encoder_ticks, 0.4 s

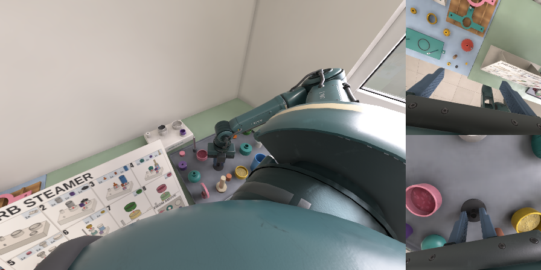R joints 81 80 -121 123 -116 58 -84, 293 -346 31, 1 0 -100, -71 -71 -1, 24. L joints -25 130 36 88 126 -95 21, 438 367 434, 0 0 -100, 0 -100 0, 110. Torso joints 448. Base. Head -43 46. Camera 89 -55 577, 51 -48 -72, -68 -73 0
2974,2957,671,3450,728,2712,1093,24,1762,3529,2460,3051,3478,969,2287,110,448,0,0,2048,1560,2568

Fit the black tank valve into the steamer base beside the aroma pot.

2964,2950,667,3441,719,2700,1098,24,1762,3529,2460,3051,3478,969,2287,110,448,0,0,2048,1560,2568
